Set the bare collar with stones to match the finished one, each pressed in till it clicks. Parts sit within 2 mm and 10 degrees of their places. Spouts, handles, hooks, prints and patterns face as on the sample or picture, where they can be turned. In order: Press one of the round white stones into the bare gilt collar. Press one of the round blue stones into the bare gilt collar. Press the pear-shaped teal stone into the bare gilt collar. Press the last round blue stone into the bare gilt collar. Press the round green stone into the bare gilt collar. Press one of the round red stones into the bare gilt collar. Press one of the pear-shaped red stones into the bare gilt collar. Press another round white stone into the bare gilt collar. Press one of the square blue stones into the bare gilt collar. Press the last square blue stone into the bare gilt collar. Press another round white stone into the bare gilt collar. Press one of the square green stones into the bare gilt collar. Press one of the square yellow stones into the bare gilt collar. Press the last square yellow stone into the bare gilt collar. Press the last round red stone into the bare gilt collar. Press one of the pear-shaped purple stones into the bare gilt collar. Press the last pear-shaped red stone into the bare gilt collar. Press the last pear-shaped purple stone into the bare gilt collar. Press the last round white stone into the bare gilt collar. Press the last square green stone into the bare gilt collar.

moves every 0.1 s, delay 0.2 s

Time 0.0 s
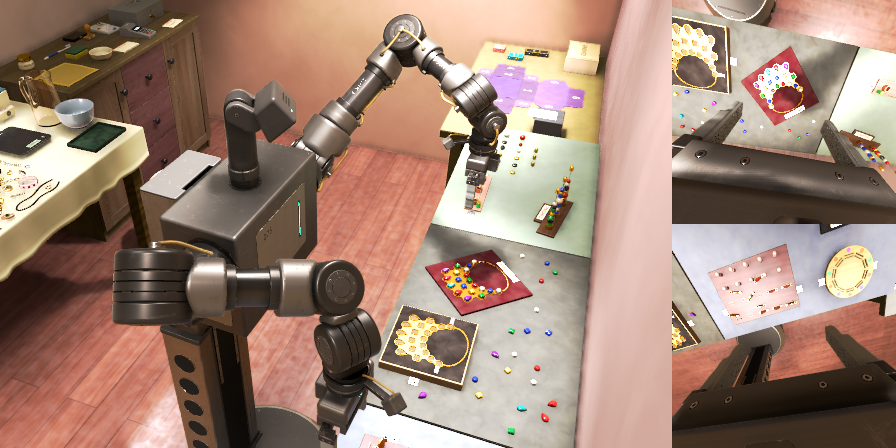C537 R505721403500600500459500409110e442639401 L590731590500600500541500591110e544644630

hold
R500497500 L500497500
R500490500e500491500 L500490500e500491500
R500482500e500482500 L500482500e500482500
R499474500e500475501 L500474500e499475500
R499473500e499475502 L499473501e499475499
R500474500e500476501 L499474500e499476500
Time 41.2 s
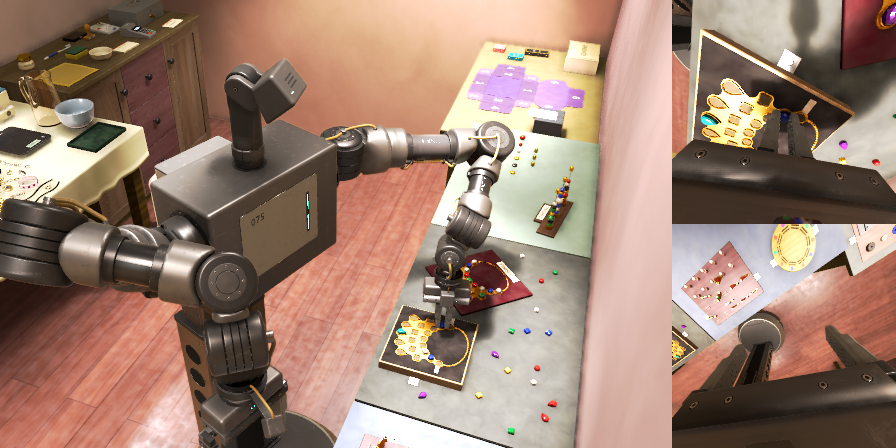C537 R469704386500600500434500424110e409623403 L568794534499599486599500490013e595697593

hold
hold
hold
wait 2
L500493500
L501488501500499500500
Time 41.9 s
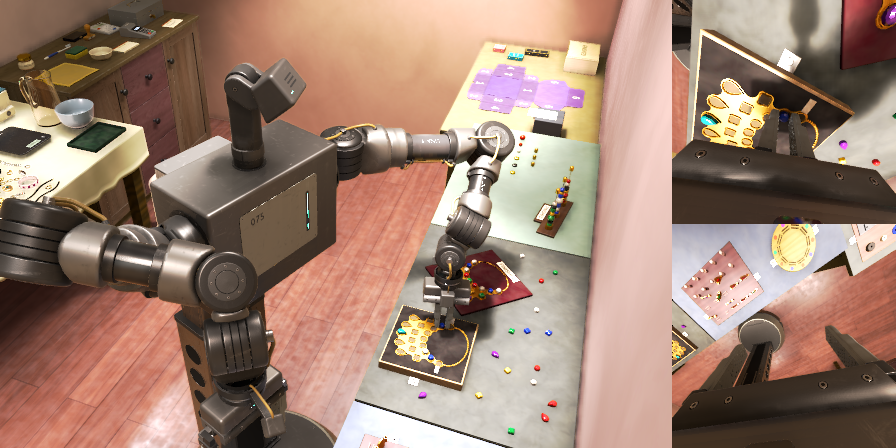C537 R469704386500600500435500424110e409623403 L568794534498599486599500490016e595697593

L509486505500492500500
L519490512500485500506
L532494520500480500500e491490532
L541497527500479500500
L546499530500478500500
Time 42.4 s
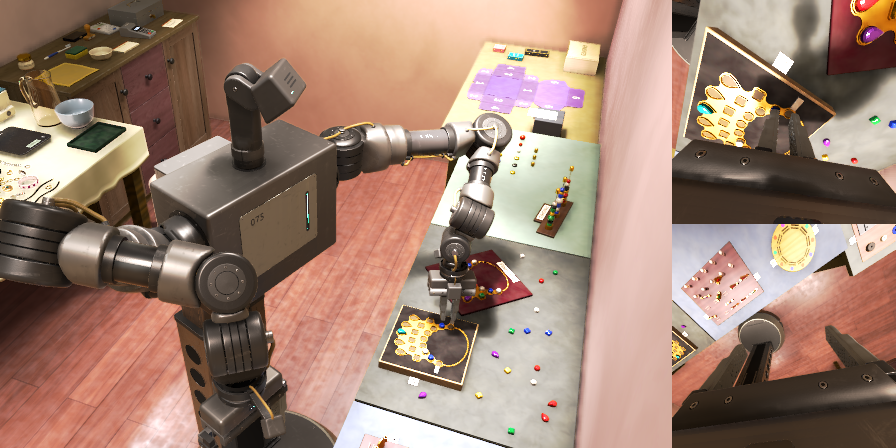C537 R469704386500600500435500424110e409623403 L573789537500599486600500503016e594694597

L547501531500479500500
L547502530501479500500
L547503530501479499500
L546503529500479499500
L546504530500479499500
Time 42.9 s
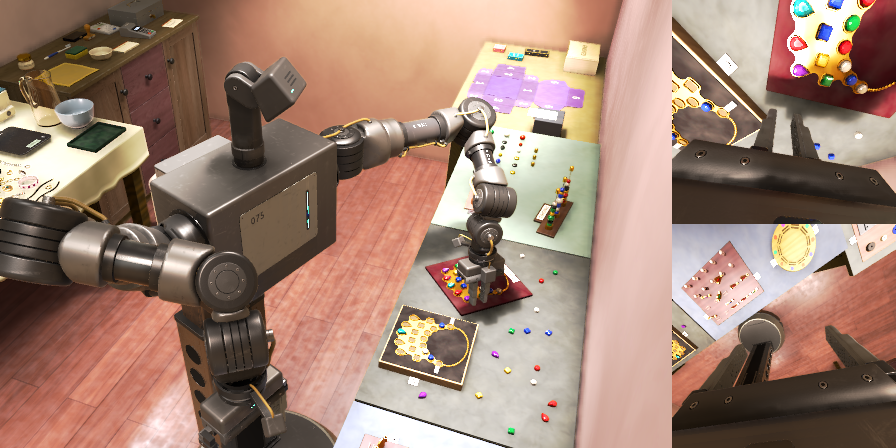C537 R469704387500600500435500424110e409623403 L596789552505599487592501539022e587692614

L547504530500479500500
L546505530500479500500e499497503
L546504530500479500500
L546504529501479499500
L546505530501478499500
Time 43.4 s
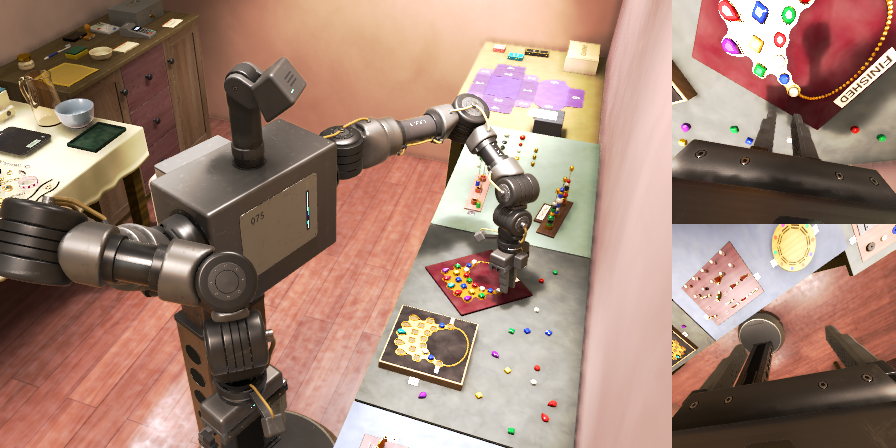C537 R469704387500600500435500424110e409623403 L618791568509599489572501569022e584692620

L546506530500479499500
L546506530500479500500
L545507529500479500500
L544507528501479499500
L541508527501479499500
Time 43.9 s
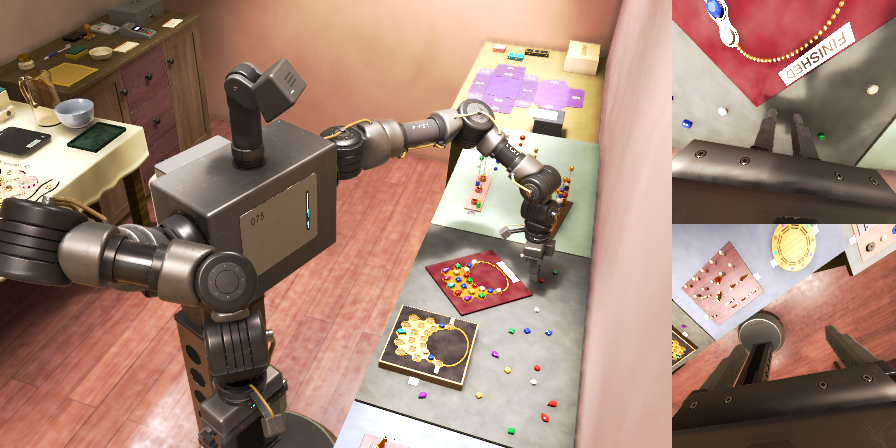C537 R469704387500600500435500424110e409623403 L641794583512599493543501590022e586693615

L533508522501479499500
L524507516500480500500
L513505508500487500500
L505502503
hold
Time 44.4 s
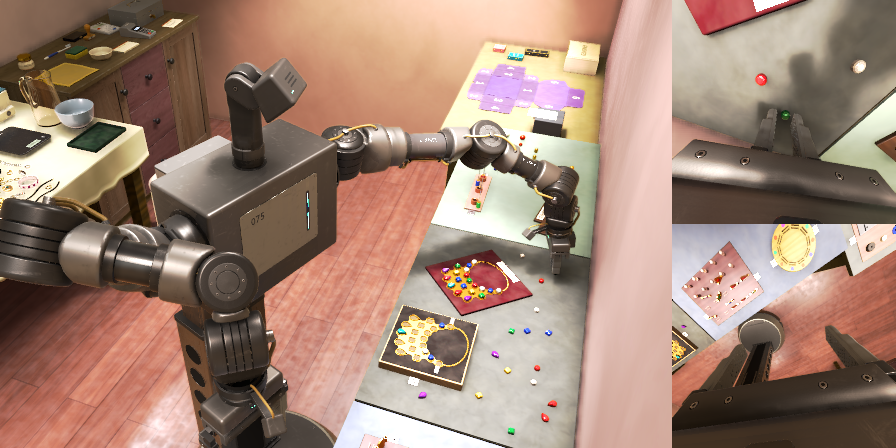C537 R470704386500600500435500424110e409623403 L658798594513599498509501600022e592700601

hold
hold
L500505500500502499500
L501509499500503499500
L500509500
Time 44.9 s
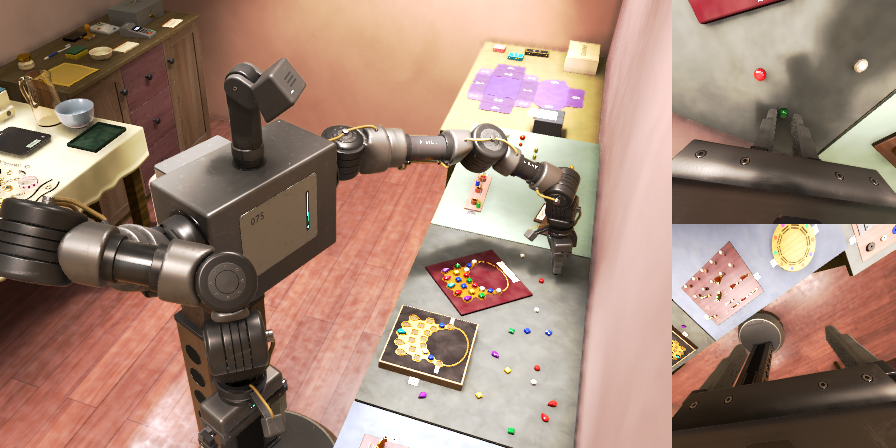C537 R469704386500600500435500424110e409623403 L658798594514599499507500600022e592702599

hold
L500501500
hold
L500500500501500500479
hold
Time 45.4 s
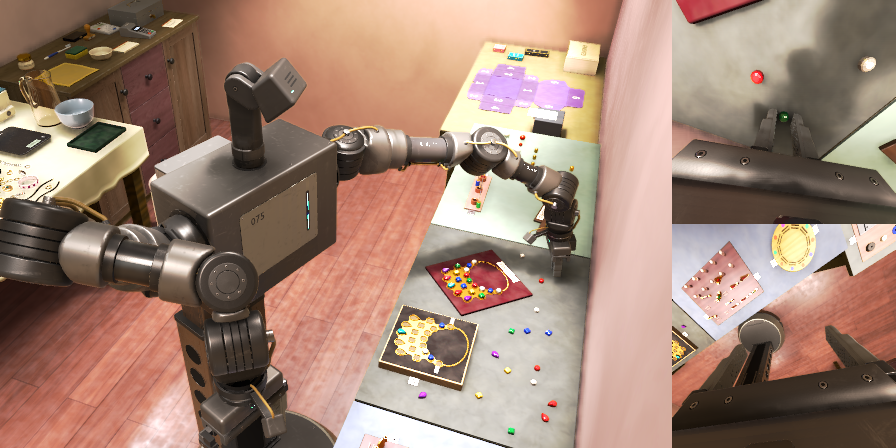C537 R470704386500600500435500424110e409623403 L659801594514599498509500600022e592704598

L500500500500500500500
hold
hold
hold
L499492500
L498485499500501500500
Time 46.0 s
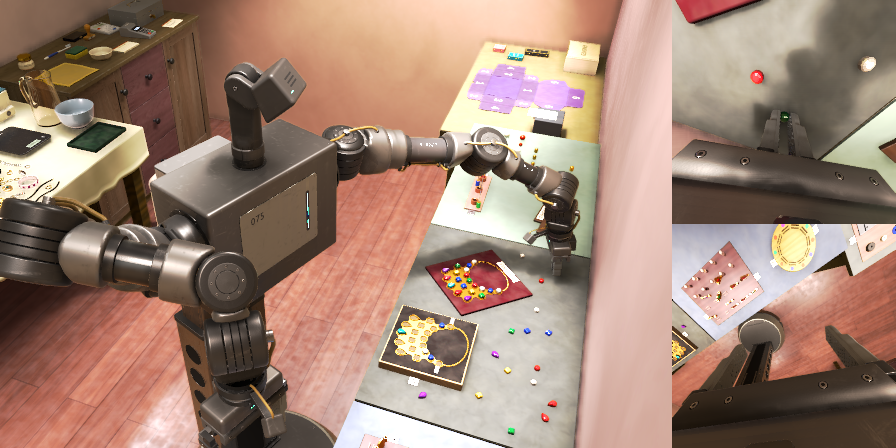C537 R469704386500600500435500424110e409623403 L659801594514599499509500600013e592704598

L490483493500504500500e497480518
L479486486500509500500
L467490479500514500500
L459491473500518501500
L454492469500520501500
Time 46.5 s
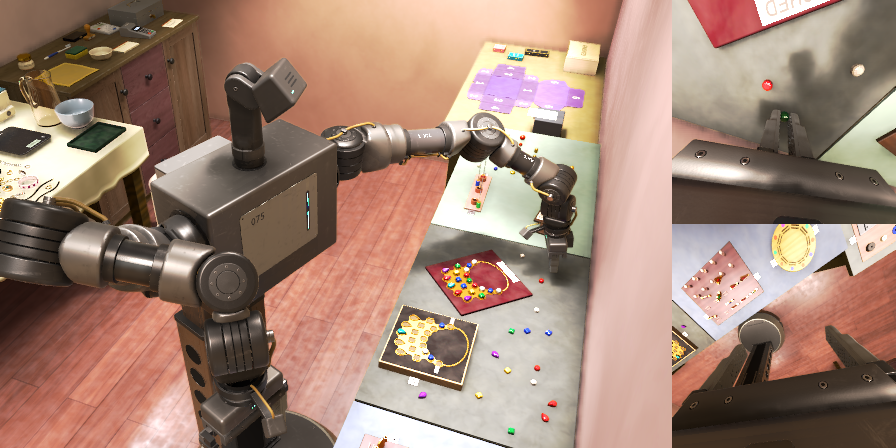C537 R470704386500600500435500424110e409623403 L653795591515599498517499598013e591697605

L452493467499521501500
L451494467499521501500
L452495467500521501500e494494511
L452496468500521501500e497496505
L451496467500521501500e499498502
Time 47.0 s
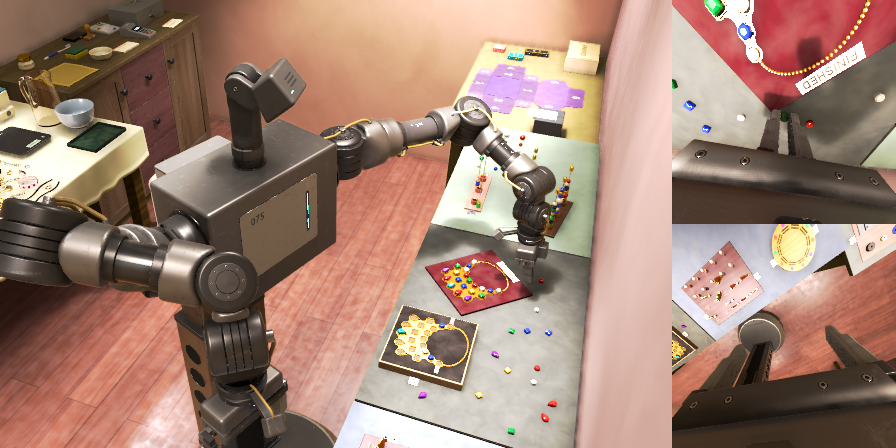C537 R469704386500600500434500424110e409623403 L631791575513599493549500587013e585693618

L451496468500520501500e501498499
L452496468499521500500e503499494
L452496468499521501500
L451497468500521501500
L451498467500520501500
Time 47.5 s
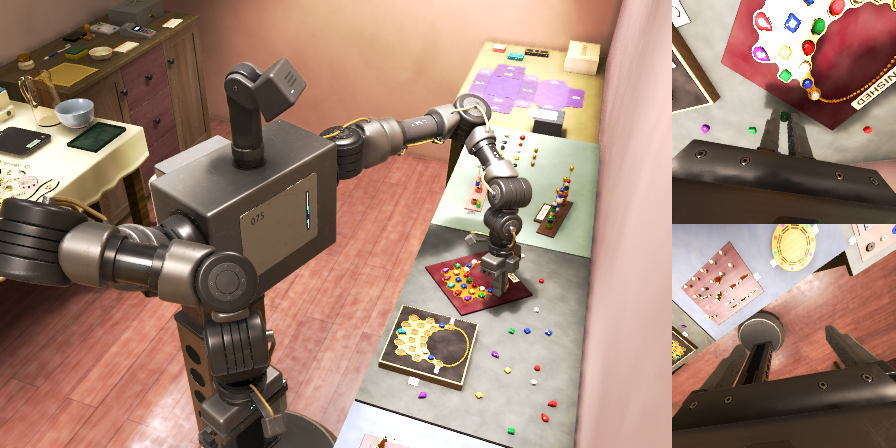C537 R469704386500600500434500424110e409623403 L607789559510599489577499564013e584691618

L451498467500520500500
L452498468500521500500e514502467
L451498468500521500500e516500460
L452498469500520501500
L452499469500520501500
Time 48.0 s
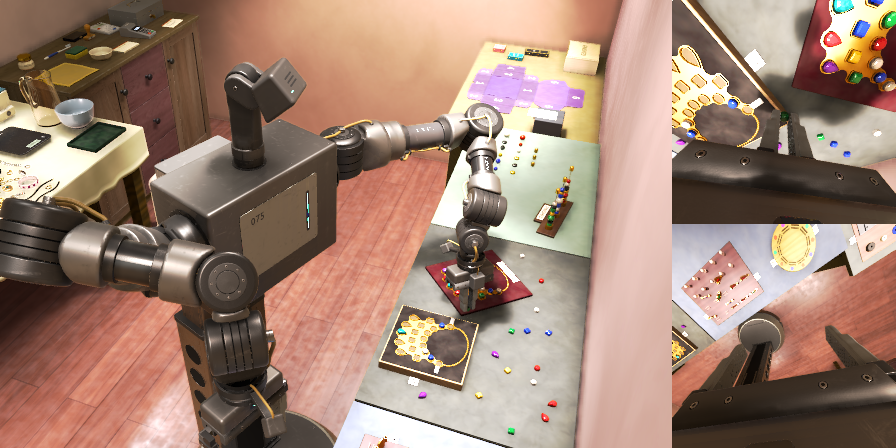C537 R470704386500600500435500424110e409623403 L583788542505599487594499533013e590692607

L454500470500521501500
L456501471500520500500
L464503476500517500500
L473505483500513500500
L486506491500507501500
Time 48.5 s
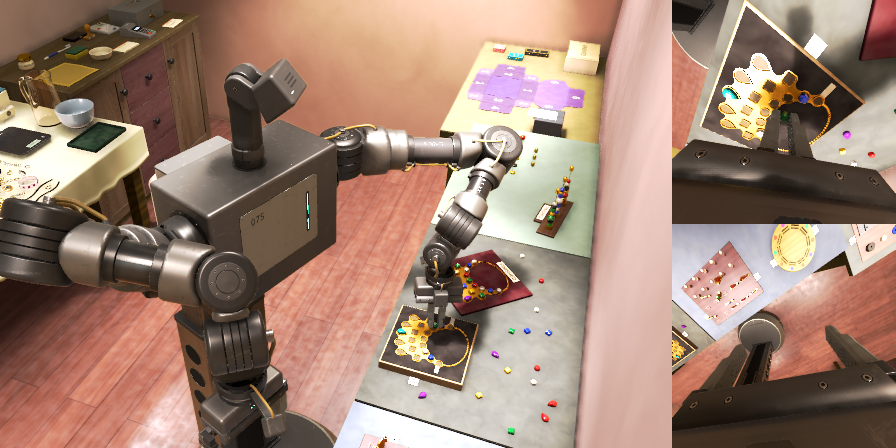C537 R470704386500600500435500424110e409623403 L561788527500599486600500499013e597695582

L495506497
hold
hold
hold
L500500500
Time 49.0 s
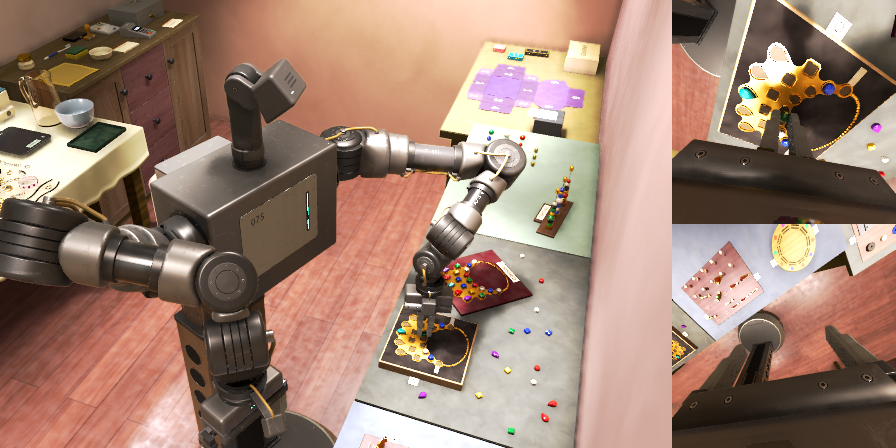C537 R470704387500600500435500424110e409623403 L556790524498599486600500490013e598698573

hold
L500502500
L500506500
L500508500e498504497
L500508500e499504499
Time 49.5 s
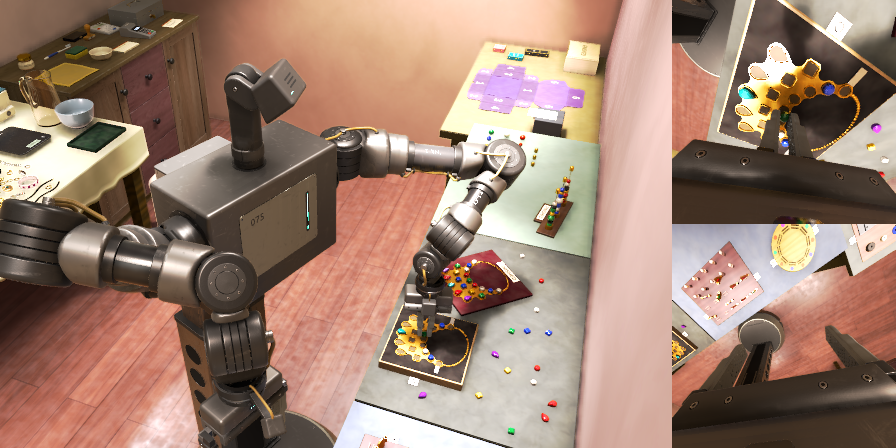C537 R469704386500600500435500424110e409623403 L556791524498599486600500491013e598698573

L499507500e499504499
L499507500
L500508500
L500510500500500500500
hold
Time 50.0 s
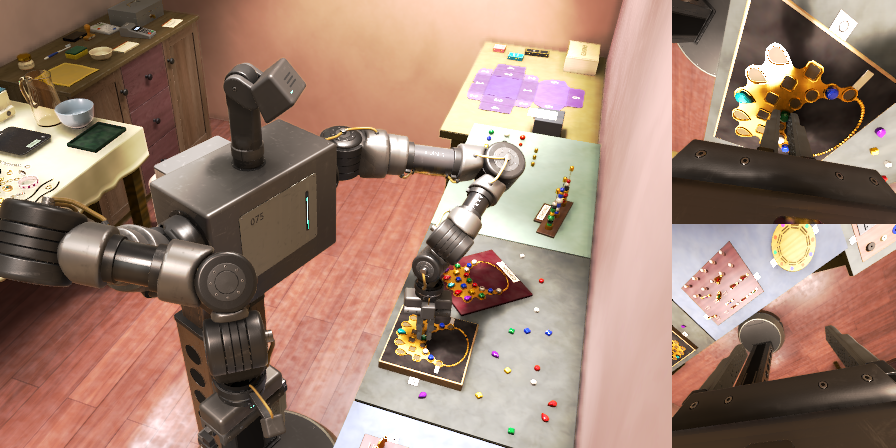C537 R469704386500600500435500424110e409623403 L556793524499599486600500490013e597700572

L500509499
hold
hold
L500504500
L500500500
hold
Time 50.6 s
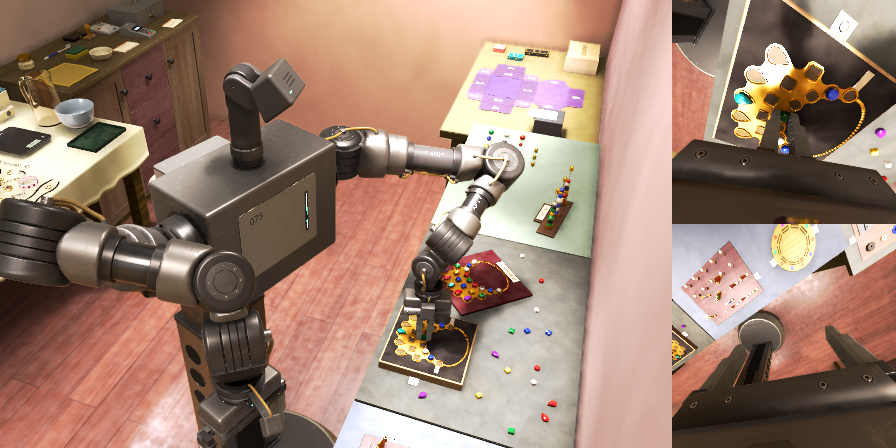C537 R469704387500600500435500424110e409623403 L556794524499599486600499491013e597700572

L500499500500500500510
L500499500500500500503
hold
L500500500
hold
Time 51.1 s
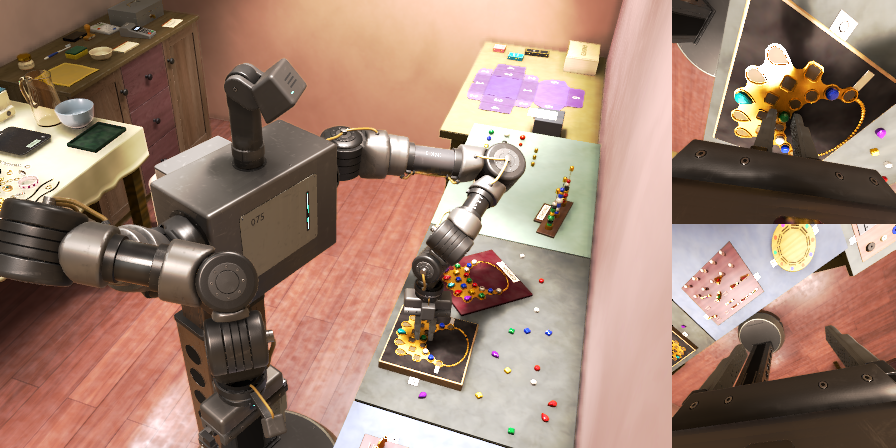C537 R469704386500600500434500424110e409623403 L555794524499599486600500491023e597700572

hold
hold
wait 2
L500494500
L502488499500499500500
L512486497501494500500
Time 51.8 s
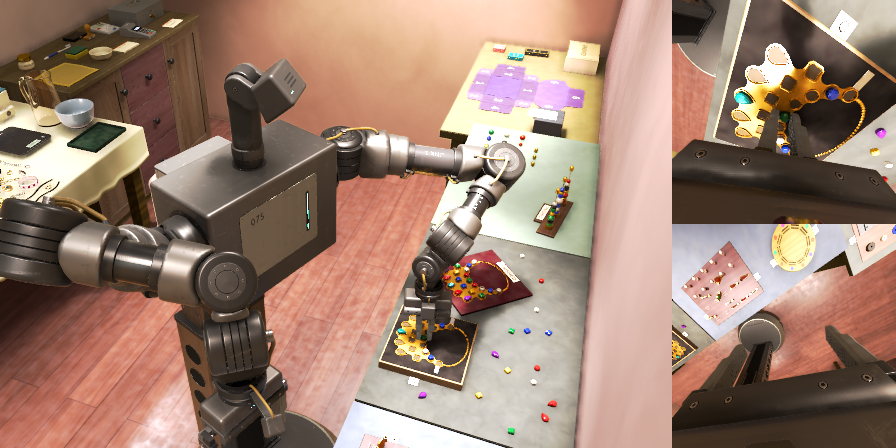C537 R469704386500600500435500424110e409623403 L555794524499599486600500490016e597700572

L524489493502487500506
L540495489502482500500
L552500486503480500500
L558504486503479500500e500491501
L559506485503479500500
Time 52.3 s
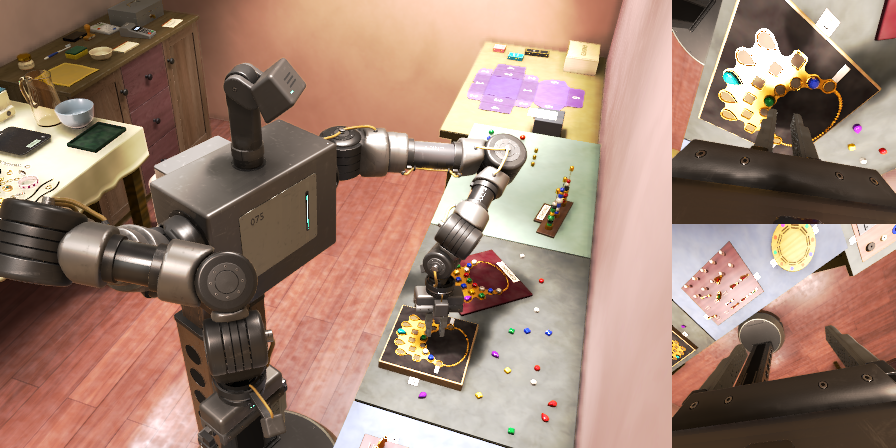C537 R469704386500600500435500424110e409623403 L564789521500599488600500505022e598695574

L558507484503479500500
L557508484503479501500
L558509484502479501500
L558510485502479501500
L555510486502480501500
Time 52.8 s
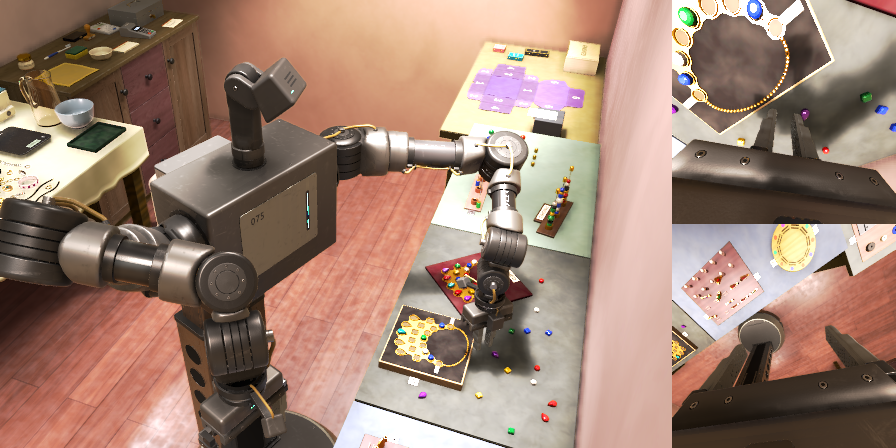C537 R469704386500600500435500424110e409623403 L593792514502600494592500540022e598693571

L551510486503480501500e496507466
L542509488502481501500
L532508490502483500500
L517505495501489500500
L507502499
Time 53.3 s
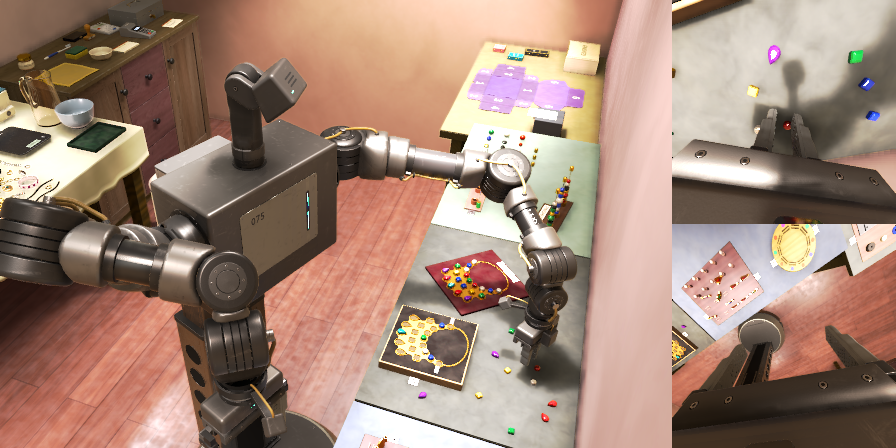C537 R470704386500600500435500424110e409623403 L619797508500600499572501569022e597697557

hold
L500500501
hold
L499501499
L498503498
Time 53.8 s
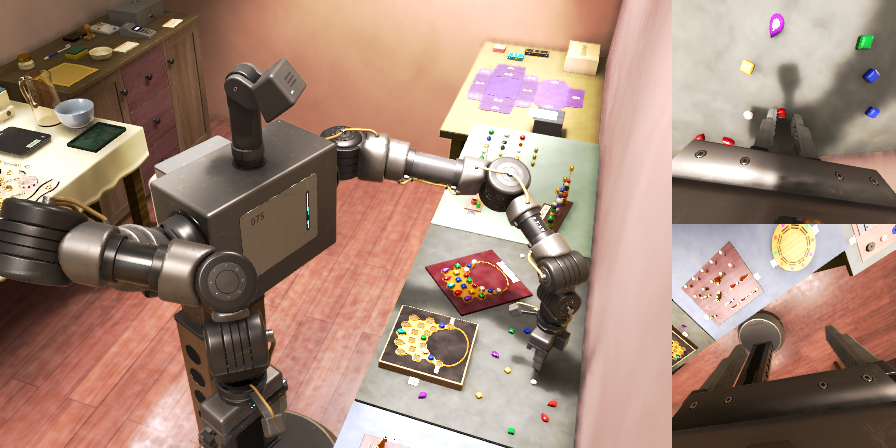C537 R469704387500600500435500424110e409623403 L624798507500600499565501576022e596699553

L498505498
L499507499
L500506500
L500504500
L500502500
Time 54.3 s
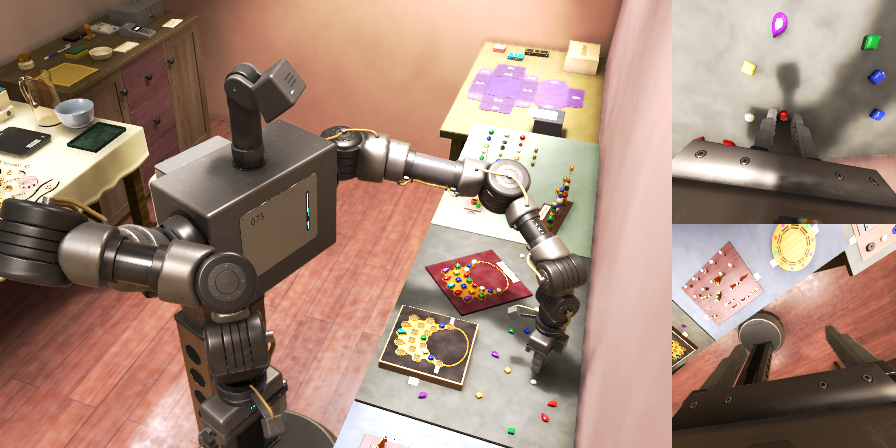C537 R469704386500600500435500424110e409623403 L623800506500600500565500576022e596700552

hold
hold
L500500500501500500479
hold
hold
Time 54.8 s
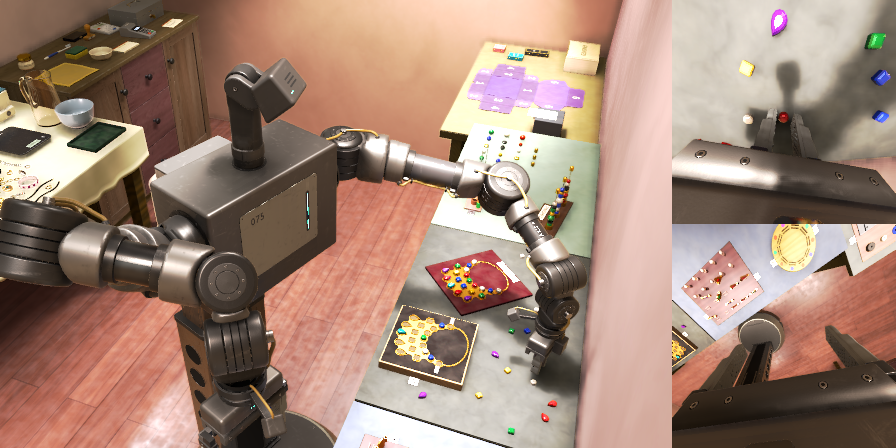C537 R469704386500600500435500424110e409623403 L623801506500600500565500576022e596701552

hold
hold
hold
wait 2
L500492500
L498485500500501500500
